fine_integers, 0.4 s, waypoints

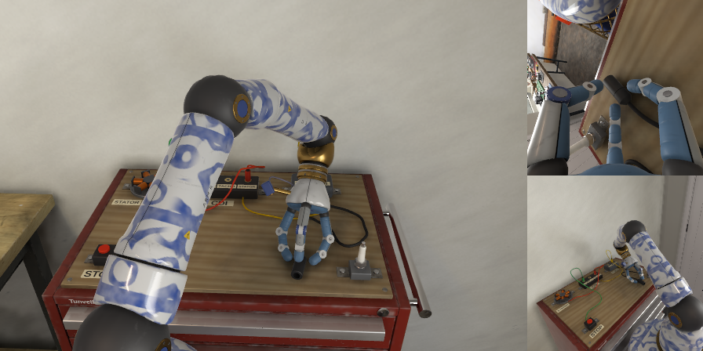R 375 -228 29, -70 14 -70, 69 -13 -71, 39, tips 0 -28 146, 24 14 147, -24 14 146. Base. Camera -283 -184 620, 85 4 -53, 4 -100 0
37471,-22760,2862,-18919,-15561,6482,3940,0,-2767,14642,2405,1409,14659,-2392,1368,14604,0,0,0

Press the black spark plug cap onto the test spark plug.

37483,-22761,2036,-18936,-15573,6463,3970,0,-2746,14609,2367,1434,14670,-2405,1368,14599,-7,-3,-3
